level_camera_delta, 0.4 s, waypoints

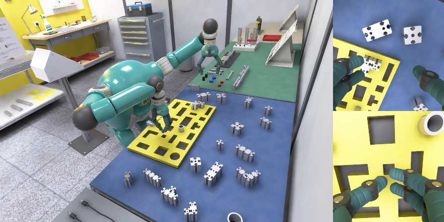R -81 586 751, 1 100 0, 86 -1 -50, 2, tips 0 -10 144, 12 9 145, -12 9 145. L 193 445 1046, -1 100 0, 98 1 -22, 67, tips 0 43 145, 12 -41 147, -12 -41 147. Base. Camera 655, -6 55 84, 99 11 0

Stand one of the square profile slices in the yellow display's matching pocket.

R500494500500500500526t500486501i500514501m500514501 L500500500500500500501t500501500i500500500m500499500
